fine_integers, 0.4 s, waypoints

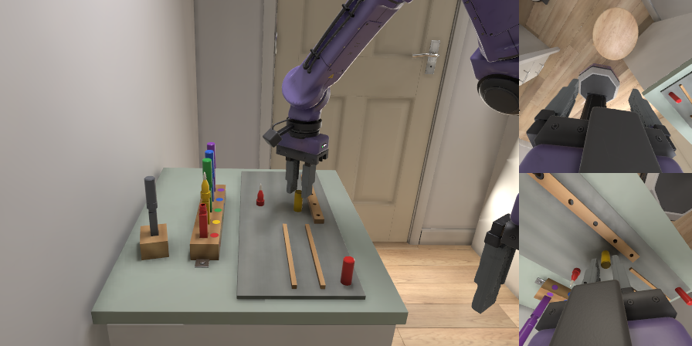R 324 -502 60, -1 0 -100, -31 95 0, 26. L 475 -7 165, 0 0 -100, 0 -100 0, 94. Camera 834 57 421, -54 -74 -40, -82 58 3
32393,-50194,5965,4849,-30981,-57,2575,47475,-676,16502,31414,-1,3,9400

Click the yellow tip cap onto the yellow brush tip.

32454,-50223,4442,4855,-30996,-35,2575,47474,-676,16505,31415,-1,-1,9400
